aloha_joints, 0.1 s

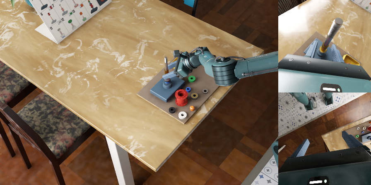R joints 95 7 -77 113 101 -101 108, 286 40 364, 0 0 -100, 0 100 0, 110. L joints 77 59 -113 87 21 -53 -73, 566 476 129, 61 47 -64, 61 -79 0, 46. Torso joints 465. Camera -449 1240 1573, 54 -32 -78, -60 -79 -9
[1.343, 1.037, -1.973, 1.515, 0.372, -0.932, -1.268, 0.42, 1.665, 0.118, -1.338, 1.976, 1.756, -1.756, 1.887, 1.00, 0.465]

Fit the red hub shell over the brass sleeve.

[1.345, 1.037, -1.972, 1.516, 0.377, -0.932, -1.273, 0.65, 1.665, 0.118, -1.338, 1.976, 1.756, -1.755, 1.887, 1.00, 0.465]
